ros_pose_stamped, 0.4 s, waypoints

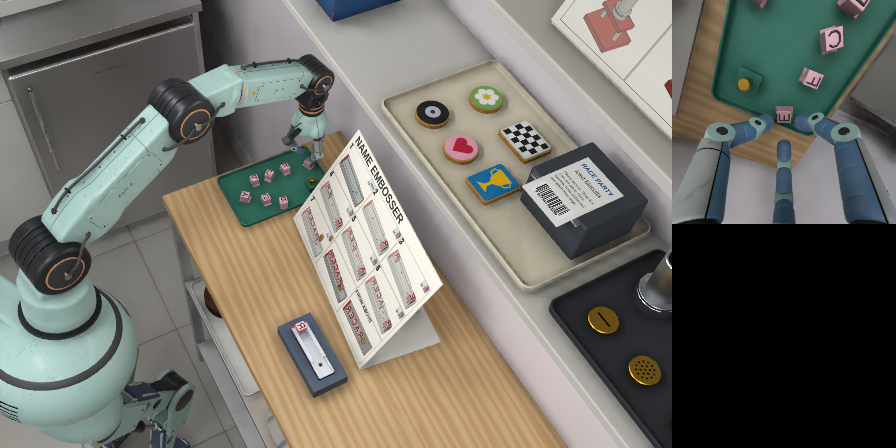R 609 -180 59, 0 0 -100, 55 83 0, 29, tips 0 -22 147, 20 11 146, -20 11 147. Base. Camera -484 -876 1544, 51 29 -81, 54 -84 5
pose: {position: {x: 0.6095, y: -0.1797, z: 0.0588}, orientation: {x: -0.289, y: -0.957, z: -0.001, w: 0.001}}
gripper: {position: 0.0288}
thumb: {thumb_x: 0.0000, thumb_y: -0.0222, thumb_z: 0.1467}
index: {index_x: 0.0195, index_y: 0.0112, index_z: 0.1464}
middle: {middle_x: -0.0195, middle_y: 0.0112, middle_z: 0.1465}
base: {forward: 0.0000, left: 0.0000, turn_left: 0.000}

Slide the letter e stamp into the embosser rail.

pose: {position: {x: 0.6096, y: -0.1802, z: 0.0302}, orientation: {x: -0.290, y: -0.957, z: -0.001, w: 0.000}}
gripper: {position: 0.0284}
index: {index_x: 0.0192, index_y: 0.0117, index_z: 0.1468}
middle: {middle_x: -0.0192, middle_y: 0.0107, middle_z: 0.1460}
